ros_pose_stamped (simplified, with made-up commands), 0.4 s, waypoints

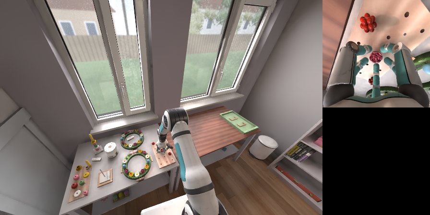R 608 -4 44, 0 0 -100, 24 97 0, 44, tips 0 -30 146, 28 -10 147, 17 24 147, -18 25 146, -29 -9 146. Camera 29 164 965, 79 -22 -58, -26 -96 0
pose: {position: {x: 0.6084, y: -0.0040, z: 0.0443}, orientation: {x: -0.123, y: -0.992, z: -0.001, w: 0.001}}
gripper: {position: 0.0443}
thumb: {thumb_x: 0.0000, thumb_y: -0.0304, thumb_z: 0.1463}
index: {index_x: 0.0284, index_y: -0.0095, index_z: 0.1467}
middle: {middle_x: 0.0175, middle_y: 0.0242, middle_z: 0.1467}
ring: {ring_x: -0.0176, ring_y: 0.0245, ring_z: 0.1464}
little: {little_x: -0.0286, little_y: -0.0090, little_z: 0.1465}

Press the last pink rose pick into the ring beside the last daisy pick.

pose: {position: {x: 0.6085, y: -0.0039, z: 0.0424}, orientation: {x: -0.123, y: -0.992, z: -0.001, w: 0.001}}
gripper: {position: 0.0371}
thumb: {thumb_x: 0.0000, thumb_y: -0.0264, thumb_z: 0.1463}
index: {index_x: 0.0234, index_y: -0.0075, index_z: 0.1467}
middle: {middle_x: 0.0145, middle_y: 0.0202, middle_z: 0.1467}
ring: {ring_x: -0.0156, ring_y: 0.0205, ring_z: 0.1464}
little: {little_x: -0.0236, little_y: -0.0080, little_z: 0.1465}
